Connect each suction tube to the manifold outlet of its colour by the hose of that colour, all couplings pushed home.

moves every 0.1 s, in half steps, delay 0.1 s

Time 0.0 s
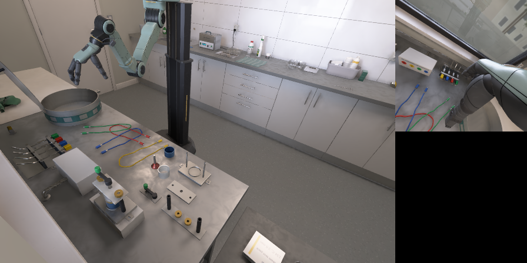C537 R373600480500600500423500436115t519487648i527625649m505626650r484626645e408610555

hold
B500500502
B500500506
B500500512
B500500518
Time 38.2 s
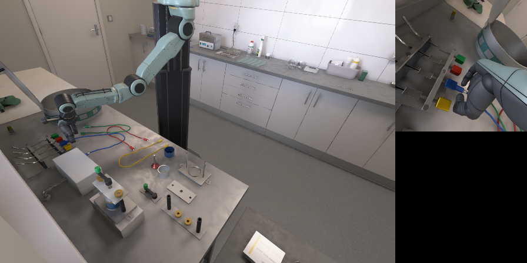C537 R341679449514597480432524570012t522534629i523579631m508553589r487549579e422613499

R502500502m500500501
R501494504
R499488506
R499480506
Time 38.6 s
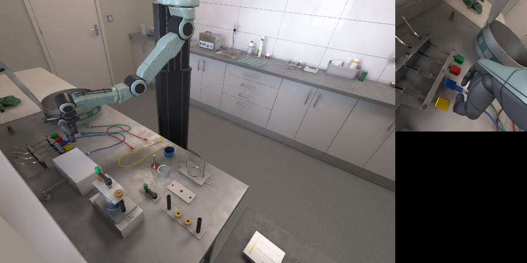C537 R341677450514597480432524570012t522534629i523579631m508553590r487549579e422614499

R499476508
R505476523502506502500
R515478542503518506500
R523486557505530511500
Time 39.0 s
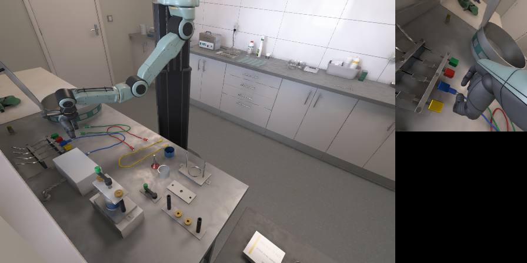C537 R342672455510597480436522574012t522534629i523579631m508553590r487549579e425618502

R528498568508540515500
R529506572510548519500
R529508572509550521500
R528516566510542519500
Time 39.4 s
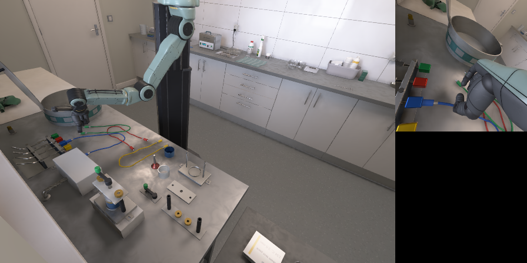C537 R346672469493598484459512590012t522534629i523579631m508553590r487549579e431625507

R525528560508534517500
R517526542505524511500
hold
R500502502502502500500
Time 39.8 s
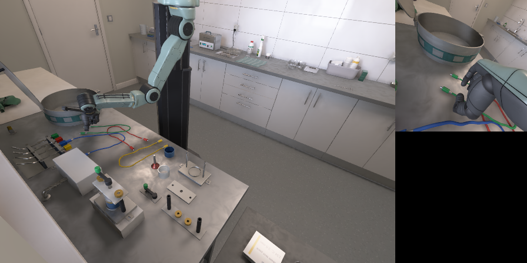C537 R350677481480598491479505598012t522534629i523579631m508553590r487549579e437631512

hold
hold
hold
R492508499503500494500
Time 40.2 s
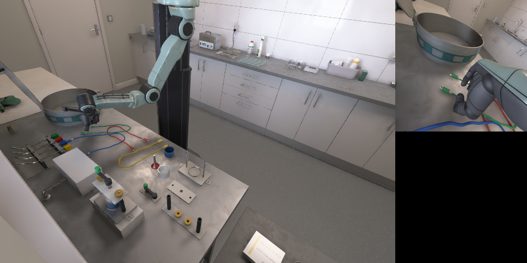C537 R350677480480598492479504598012t522534629i523579631m508553590r487549579e437631512

R480518496505502491500
R471524492506504487500
R469526490506504485500
R475524493505502489500
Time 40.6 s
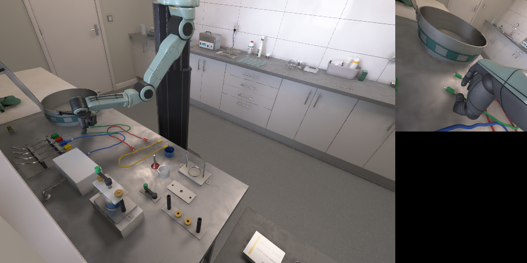C537 R345682479489599497482501598012t522534629i523579631m508553590r487549579e428622506

R484520496503502492500
R492518499502502496500
R496516500
R498514500
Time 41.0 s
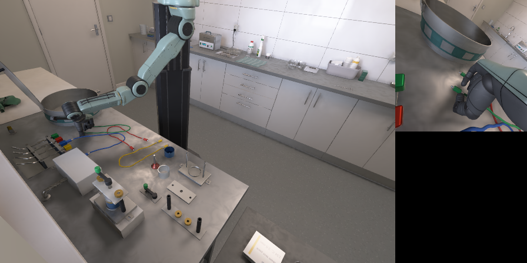C537 R343686479493600499483499599012t522534629i523579631m508553590r487549579e423617503

R500510500
R500510500
R500512500
R500508500
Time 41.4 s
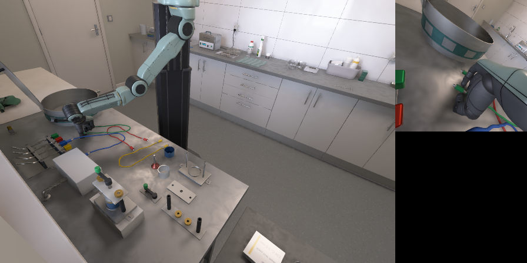C537 R342689479493600499483500599012t522534629i523578631m508553590r487549579e422616502

R502506500
Rt501500500
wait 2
Rt500504500i500496500
hold
Ri501496501
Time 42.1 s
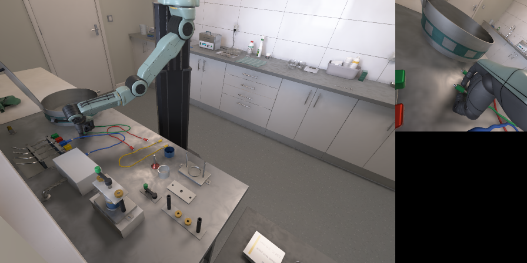C537 R342689479492600499483500599011t522535628i523577630m508553590r487549579e422616502

Rt500502501i500496501
Ri500496501
Rt500502500i500496500
Rt500502500i501495500
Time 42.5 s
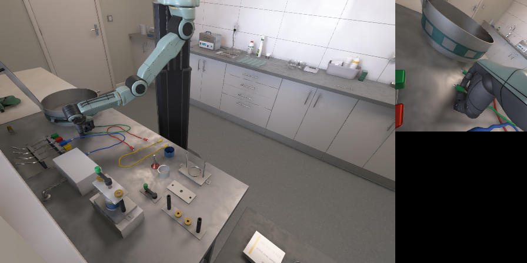C537 R342689479492600499483500599004t522539629i524571630m508553590r487549579e422616502

Rt500503500
Rt501506497i501494497m500500499
Rt502518490i503484490m500500496r500500497
Rt504528483i505475482
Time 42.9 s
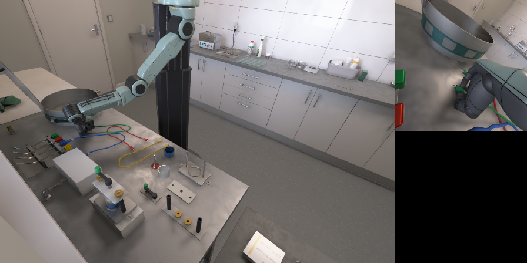C537 R342689479492600499483500599000t522541628i525568630m508553589r487549579e422616502

Rt504528482i505475482m500500496r500500496
Rt505529483i505474482m500500496r500500497
Rm500500496r500500497
Rt506528483m500500496r500500497
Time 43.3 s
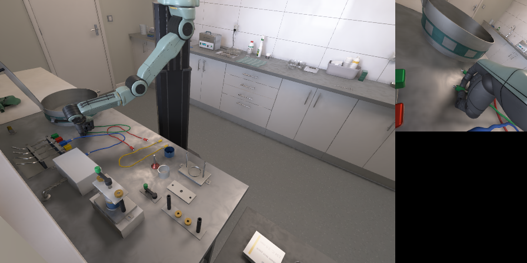C537 R342689479492600499483500599000t521543627i525568629m508553583r487549574e422616502

Ri506473481m500500496r500501497
Rm500500496r500501497
hold
Rm500501497r500501497
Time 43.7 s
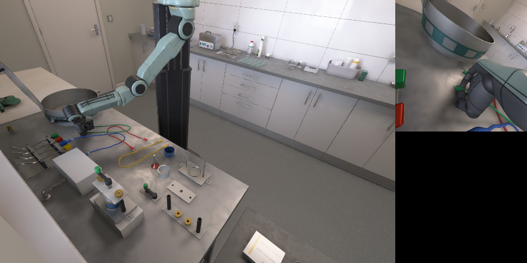C537 R342689479492600499483500599000t521543627i525568629m508553579r487550571e422616502

hold
R502500502
R502492502r500501499
R504480499498500500500
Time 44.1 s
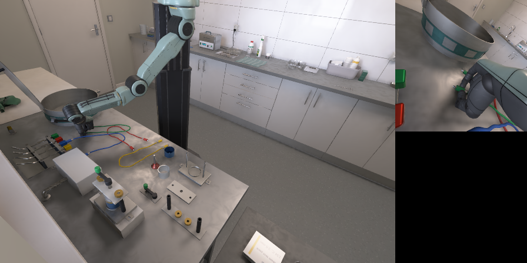C537 R342689479493600499483500599000t521543627i525568630m508554576r487551568e422616502

R505468495498500504500
R512458487495500509500
R519450480490500515500
R523448477490500519500
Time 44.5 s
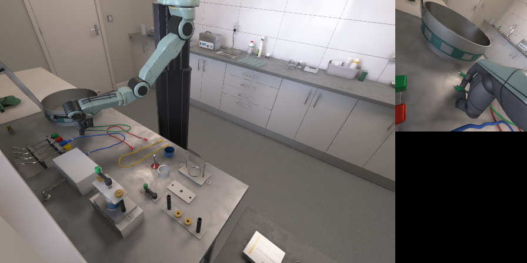C537 R344681477488599495483503599000t521543627i525568630m508554576r487551567e428622505

R531448476489498521500
R543450477489496521500
R553454478489494521500
R569462482491488521500
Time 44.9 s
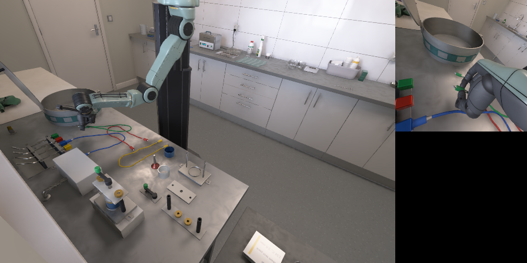C537 R350671472475596487481508598000t521543627i525568630m508554576r487551567e437629508

R586470486494484519500
R598476492496482520500
R601480494496482518500
R602482492496482518500
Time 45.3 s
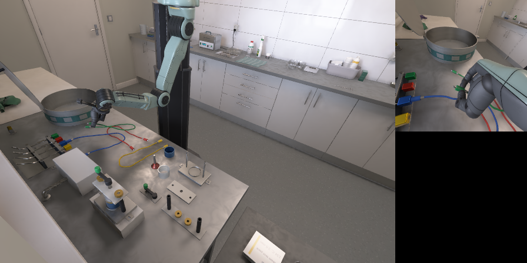C537 R367663468462590478469509594000t521543627i525568630m508554576r487551567e454639516

R600484490498480518500
R582490470502476516500
R561498445506472513500
R519512424511474505500
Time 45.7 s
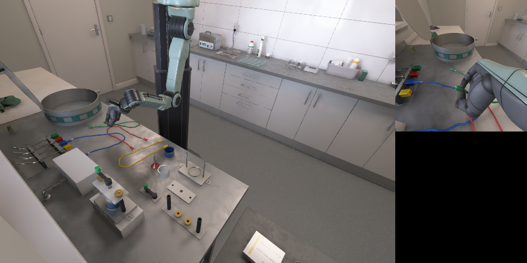C537 R390659463454583470450504587000t521543627i525568630m508554576r487551567e470645527

R479522413516476498500
R459526410519478494500
R455526410519480494500
R469526409515484496500
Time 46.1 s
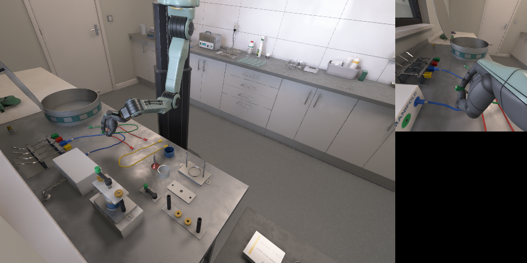C537 R387663447459587472437495578000t521543627i525568630m508554576r487551567e466642517

R489528410512486498500t508528482
R511526425506490499500
R527522445
R522512470500498500500
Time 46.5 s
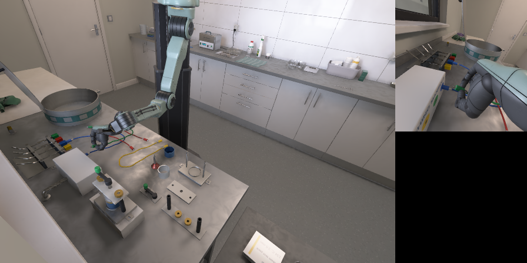C537 R385670427463590477430489570000t522543627i525568630m508554576r487551567e462634500

R509502491
hold
hold
R497508496507502493500
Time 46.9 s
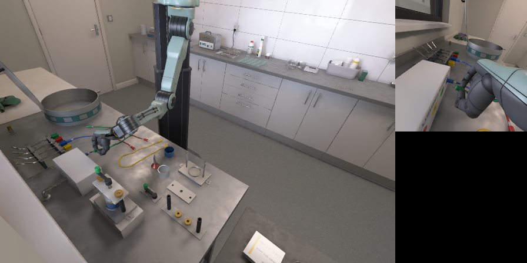C537 R387671424463590477429489570000t522543627i525568630m508554576r487551567e462633499

R493514491514504486500
R489518489520504482500
R489522489525506479500
R490520487523506481500
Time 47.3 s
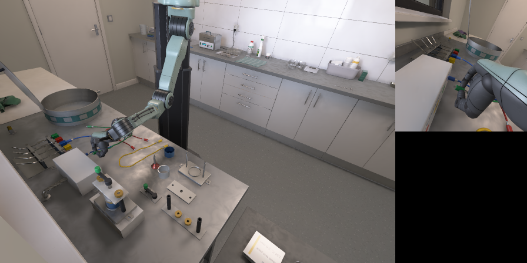C537 R386675423473596490430487570000t522543627i525568630m508554576r487551567e457625488

R492516487520504482500
R493510489514502488500
R493502491505502495500
R493500493
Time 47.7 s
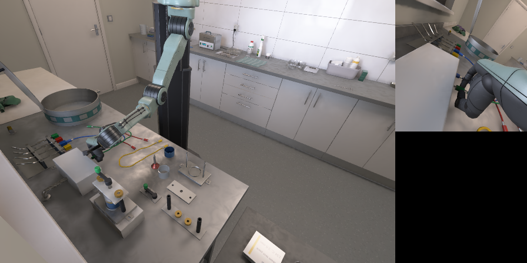C537 R385678421483598503431486571000t522543627i525568630m508554576r487551567e452616480

R495498493500500500500
R495500493
R495500491
R495498491500498500500
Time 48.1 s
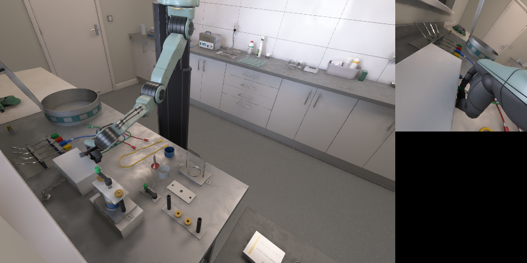C537 R384679420483599504431486571000t522543627i525568630m508554576r487551567e450612477

R495498489500496500500
R494498487500496500500
R494498485500496500500
R492498483498494500500
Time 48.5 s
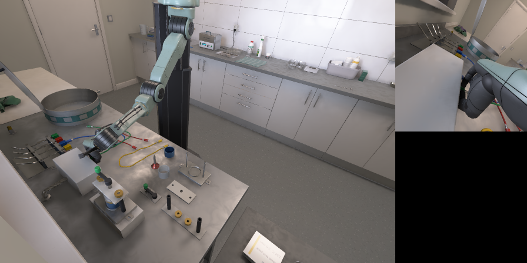C537 R383679419484599504430485570000t522543627i525568630m508554576r487551567e450610475

R492498481498494500500
R491498479500494500500t505528482
R493500479
R493498477500496500500
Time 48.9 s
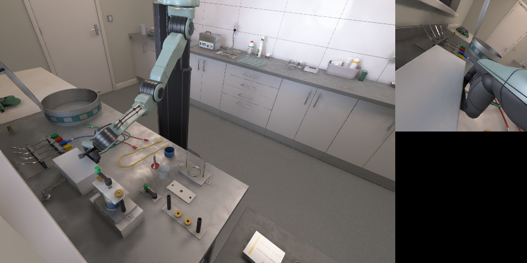C537 R382679417484599504427486567000t521544627i525568630m508554576r487551567e449609475

R493498477500494500500
R493498477
hold
hold
